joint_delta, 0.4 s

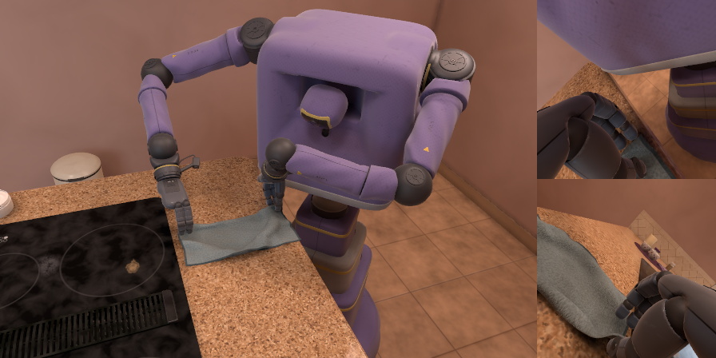R joints 57 61 -76 104 70 -24 -3, 499 -233 31, 20 18 -96, 68 68 27, 23, tips 17 20 105, 26 59 107, 7 59 107. L joints 63 3 -81 93 79 -82 -50, 316 -71 32, 15 15 -98, 69 69 21, 23, tips 17 -20 106, 26 -59 107, 7 -59 107. Torso joints 416. Camera 1125 265 732, -74 -33 -58, -43 90 3

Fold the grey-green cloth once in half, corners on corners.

R566507498533515428536508t500497500i500504500m500504500 L540535534538555474509507t500503500i500495499m500495499 T498
